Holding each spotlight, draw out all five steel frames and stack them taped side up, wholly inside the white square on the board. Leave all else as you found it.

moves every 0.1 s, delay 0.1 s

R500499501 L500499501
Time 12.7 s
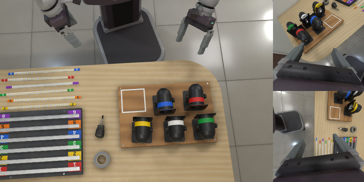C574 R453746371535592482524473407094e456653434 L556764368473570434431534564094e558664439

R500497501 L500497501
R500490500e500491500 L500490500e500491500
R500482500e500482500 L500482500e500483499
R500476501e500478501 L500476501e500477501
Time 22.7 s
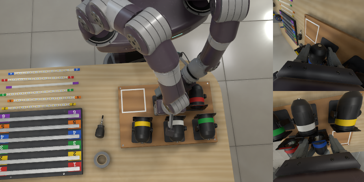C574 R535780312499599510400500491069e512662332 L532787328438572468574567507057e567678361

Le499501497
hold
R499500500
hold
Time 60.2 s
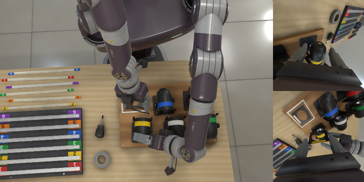C574 R507763312521594474590471468069e485644352 L513783286436572527426433503074e557706329

R493511513515520478500e480513474 L513485496
R493511515517519479500e477518472 L506491499e503498500
R494512514518518480500e474520465
R495512511520517480500e470526460
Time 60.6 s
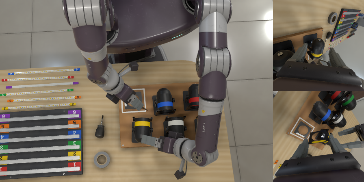C574 R504768317546588484563456436069e476649340 L520776283436572527426433503074e560702329

R496512509521516480500e465531461
R496513510521515480500
R496513510521514480500
R496513510522512479500
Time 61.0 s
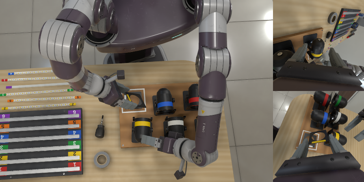C574 R502774321569573496531466411069e461662323 L519777283436572527426433503074e560703329

R496516509522509479500
R496526509520507481500
R495535509517506485500
R497532506511504492500
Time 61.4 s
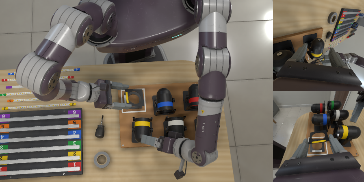C574 R500782325588547504510491401069e443686313 L519777283436572527426433503074e560702329

R499524503505502498500 L501499502
R501515502501501500500
R501507502
R500502501
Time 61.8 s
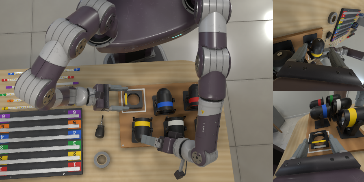C574 R499793327592539505505501400069e437703310 L519777283436572527426433503074e560702329

hold
hold
hold
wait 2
R500503501
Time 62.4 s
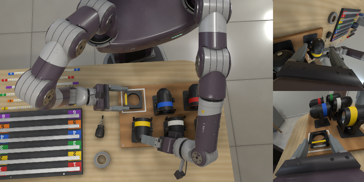C574 R499794327592539505505500400069e437703310 L519777283436572527426433503074e560702329

R499507501
R500505501
R500502502500500500510
R500500502500500500507
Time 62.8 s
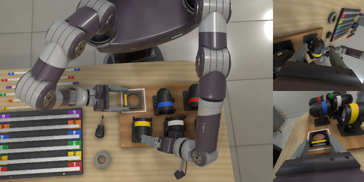C574 R498796326592539505505500400069e436706310 L519777283436572527426433503074e560702329

R501499501
hold
R501498501 L501498501
R501490501499499501500 L501495501
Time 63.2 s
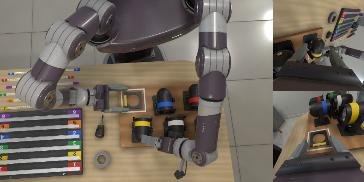C574 R498796327592539505505501400076e436706310 L519777283436572527426433503074e560702329

R503479501498498501500 L501491502
R509467501494492502500 L504485505
R515459501489486503500 L508482508499500502500
R518464501484481502500 L513484512499500503500
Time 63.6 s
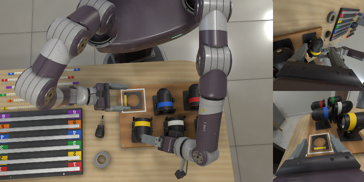C574 R500788326591541508510496401076e441696310 L520773284436572527426433503074e561699329

R518474500480477500500 L516487516499500503500
R516481499478475498500 L516490517498501504500
R514485500478475497500 L515492517497501504500
R513488500478475495500 L516493517497500503500
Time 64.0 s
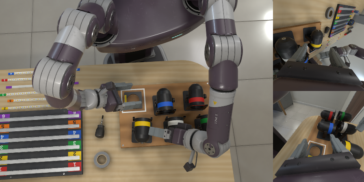C574 R507776326584548524541470414076e457679310 L526768289432569525429429505074e565690333

R513490499479475494500 L517493518498500503500
R514490499479475494500 L517494518498500503500
R514490499479475494500 L518496517498499503500
R514491499479475493500 L517496518498498503500
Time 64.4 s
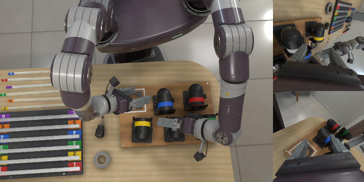C574 R513772325576552538564443449076e469672312 L533765296429567522433426507074e570683337

R515492498480475493508 L517496518498498503500
R515492498481474492500 L517497517498498502500
R515492498481474492500 L517497517498498502500
R516492497481474491500 L516497517498498502500
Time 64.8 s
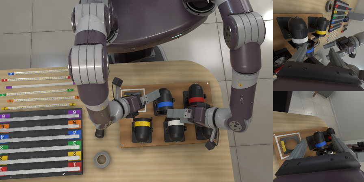C574 R519768324565558549568427496084e479667314 L541764303425565517436424508074e576678342

R516492497482474491500 L516498517499497502500
R517493497483474491500 L516499517499496502500
R517493496483474490500 L517498517498496502500
R517494496483474490500 L517498517498496502500
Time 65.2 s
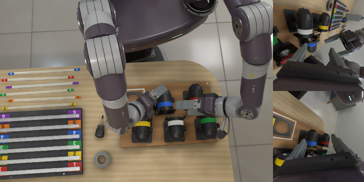C574 R526765322552565555550424542084e489664318 L548763310423562511438422507074e581675347

R517494496484473490500 L516499516498496501500
R518495495484473489500 L516500516497496501500
R518495495485473489500 L516500516497495501500
R519496496486473489500 L516500517497495501500
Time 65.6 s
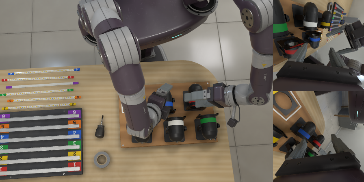C574 R534763320540572557515434574084e496662322 L556763317421561503439421506074e587672352

R519496495486472490500 L515501517497495501500
R519496495486472490500 L516501516497494500500
R518497495487472489500 L516502516497494500500
R518498495487472489500 L515502516497494500500
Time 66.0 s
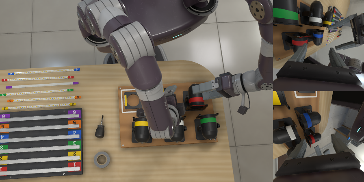C574 R542762317528579555471452583084e504663324 L563764324420560493440420504074e592670359

R519498494487471490500 L515503516496494500500
R518498495488471490500 L516504515495494499500
R517499495489471491500 L515504515496494499500
R517500495489470491500 L514505515496494499500
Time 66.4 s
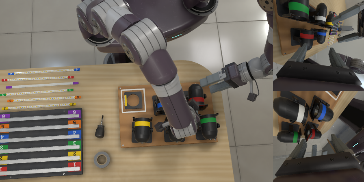C574 R550761315517585550431474568084e510664327 L571766330421559481440420504074e598670365

R517501495490470491500 L514508515496494499500
R517502495491470492500 L513511514498494500500
R517504495491470493500 L509514513501495502500
R518508496492472494500 L502516508502497503500
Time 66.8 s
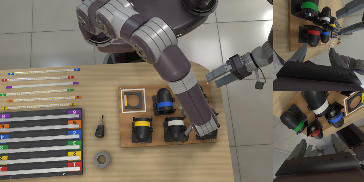C574 R558762312507590542405493531084e517667329 L578769336424558471439420502074e603672371

R518513497494477495500 L496516503503500503500
R512515499497487498500 L494512501
R504514502500495500500 L495507500501501500500
R499508503 L497503501501501500500
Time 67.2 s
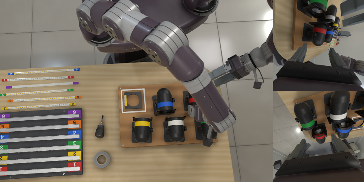C574 R565767310499593536400500498084e524673329 L578776338422555471443418498074e607678369

hold
hold
L499499500
hold
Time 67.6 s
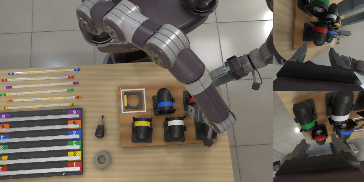C574 R565770311499593536400500497084e525675329 L577777339421555473443418498074e608679368

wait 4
R498499500
R497499500 L498499500
hold
hold
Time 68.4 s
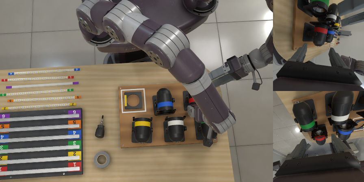C574 R565770311499593536400500497084e524675329 L577777338421555473443418498074e608679368

hold
R498508504 L487507496499500499500
R497517508500501500500 L475515492
R496521509 L470518490
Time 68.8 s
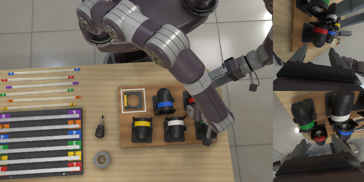C574 R565772312499593536400500498084e525675329 L573779337422556472442418499074e607680367

R497520509501500500500 L472517491
R498515507 L479514494
R499508505 L487509497
R499504503 L493504499
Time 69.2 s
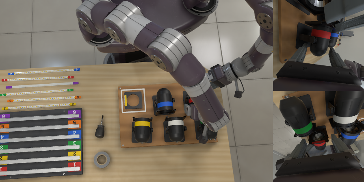C574 R564780315499593538400499498084e527679328 L563786333422556472443418499074e602686360

R499501502499500500474 L496501500499500499472
R499500501
L498499500500500500500
L498499500
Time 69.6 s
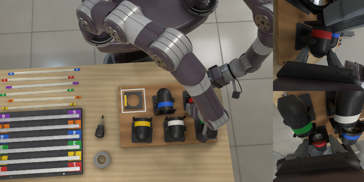C574 R564781316499593537400499498069e527679329 L562787333422556472442418499057e600687359

hold
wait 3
R499496501
R499491501
R498482500
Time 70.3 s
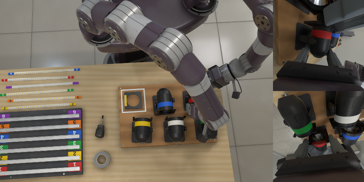C574 R564780316499593537400499498069e527679329 L562787333422556472442418499057e600687359

R498474500
R499470500
R499469500
R499473500
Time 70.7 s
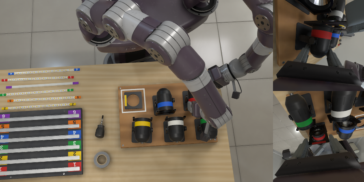C574 R564771315499593537400500498069e524673331 L562787333422556472442418499057e600687359

R498478501500501500500 L499499500500500500516
R494480502501507500500
R489481503502515501500
R486486504505524504500
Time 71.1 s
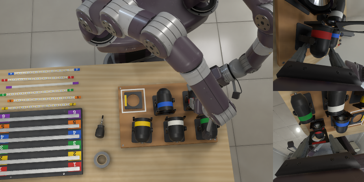C574 R564760315501593537400500503069e521667333 L562787333422556472442418499073e600687359

R484491505507530506500 L499499501
R484495505509532507500 L503496503
R483497505509532507500 L510492505
R483497505509532508500 L520485508
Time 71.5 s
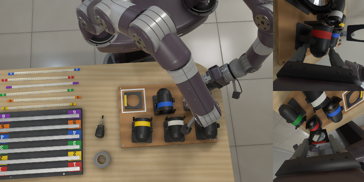C574 R558756317510590543410490543069e514662333 L563787333422556472442418499073e601687360

R482498506510532509500 L528478511
R481499505511531509500 L535473514
R480499505512530509500 L538471515
R479500505512530509500 L531476512
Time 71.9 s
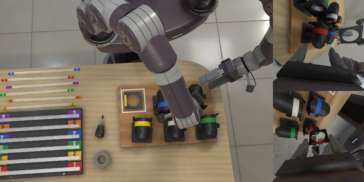C574 R550756319521585548443471577069e507658332 L575778337422556472442419499073e606679367

R479501505512530510500 L521483508
R479501505513530510500 L511491504
R479502505514530510500 L503496502
R479503504514530510500
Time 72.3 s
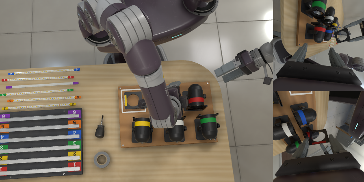C574 R542756321533579551487450586069e500657330 L585771341422556472442419499073e610674373

R479503504514529510500
R480503505515529509500
R480504504515529509500
R480505504515529509500
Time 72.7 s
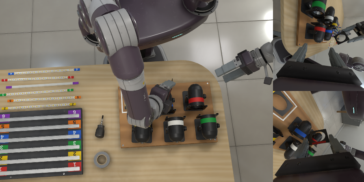C574 R533758323545574551532434568069e493656328 L586770341422556472442418499073e610674373

R481505504516529509500
R481505504517528509500
R481506504517528508500
R482506503517528507500
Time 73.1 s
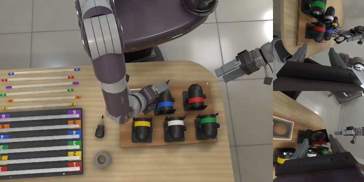C574 R525760324557568545563428529069e486657326 L585770341422556472442418499073e610674373

R483506503518528507500
R483507503519528507500
R483508502519528507500
R484508502519528506500
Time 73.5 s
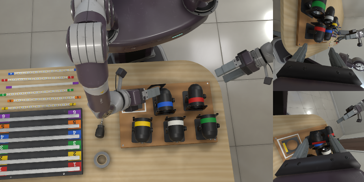C574 R518763325568563537573434479069e477659323 L585770341422556472442418499073e610674373

R485508502519527505500
R485508502519527504500
R485509502520527504500
R484511502520527503500
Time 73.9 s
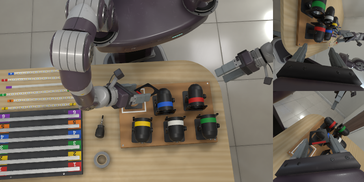C574 R511767326576560525558453434069e467663320 L585770341422556472442418499073e610674373

R483513502520527502500
R481519502521527500500
R480526502521525498500
R483536502517519497500
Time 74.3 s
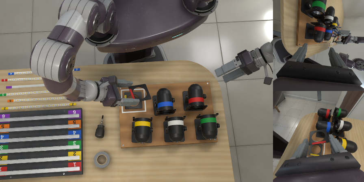C574 R504773326583556510525480405069e454672317 L585770341422556472442418499073e610674373

R488543502512511497500
R494536502507505498500
R498524501503501499500
R500514501501500500500
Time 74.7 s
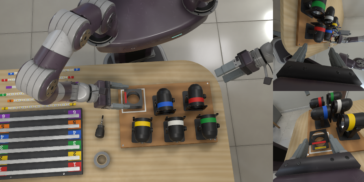C574 R499789327587549504505500400069e441693312 L585770341422556472442419499073e610674373

R500507502
R500502501
hold
hold
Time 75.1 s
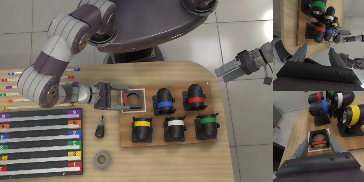C574 R499794327587549505505501400069e440697311 L585770341422556472442419499073e610674373

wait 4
L500500501
R501500501
hold
R500499501
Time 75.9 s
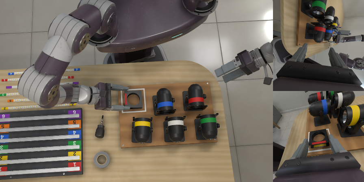C574 R499794327587549505505501400069e441697310 L585771341422556472442418499073e610675373

hold
R499500501 L500499502
R500503501500500499500
R500507501
R500506501
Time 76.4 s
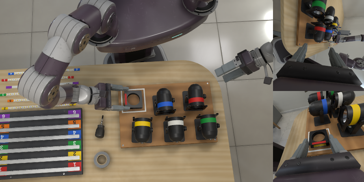C574 R499795327587548505505501400069e440698310 L585770341422556472442419499073e610674373

R500502501499500500510
R500500501499500500507 L500499501
R499498501
R500493501
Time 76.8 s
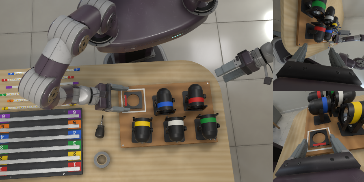C574 R499796327587548504505500400076e440700310 L585770341422556472442419499073e610674373

R500486501
R500473501
R500462501
R500454502
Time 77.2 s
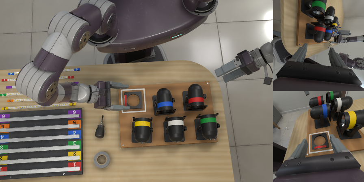C574 R499787327587549504505500400076e441694311 L585770341422556472442419499073e610674373

R500451502500500500508
R501453501
R501458501
R500470502
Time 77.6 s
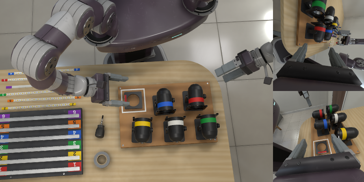C574 R499768327587550504504500400084e445672320 L585770341422556472442418499073e610674373

R500482501
hold
R500498501
R500499501
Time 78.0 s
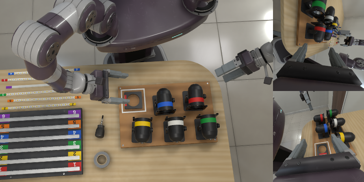C574 R499761327587549504505500400084e448663325 L586770341422556472442418499073e610674373

hold
hold
hold
hold
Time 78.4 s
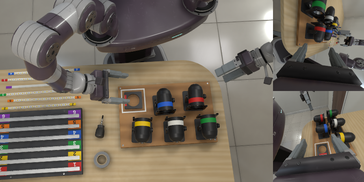C574 R499761327587549504505500400084e448663325 L586770341422556472442419499073e610674373

hold
hold
hold
hold
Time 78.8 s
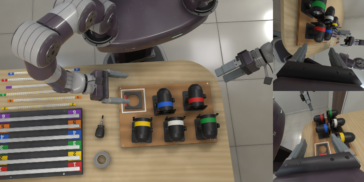C574 R499761327587549504505500400084e448663325 L586770341422556472442419499073e610674373

done
